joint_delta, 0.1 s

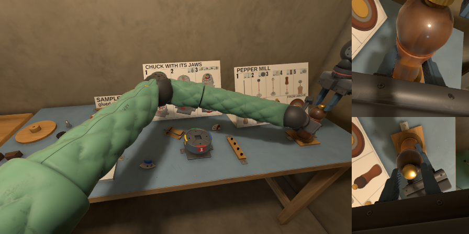R joints 84 62 -69 98 -91 106 -72, 776 -460 1032, 0 0 -100, -95 -30 0, 36. L joints 89 -2 -100 86 -146 36 -113, 778 -460 929, 51 -73 -46, -82 -57 0, 43. Torso joints 580. Base. Head 12 36. Camera 147 12 1355, 79 17 -59, 21 -98 -1

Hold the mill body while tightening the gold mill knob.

R497499504498500501209500 L500498496497504500498490 B500500500
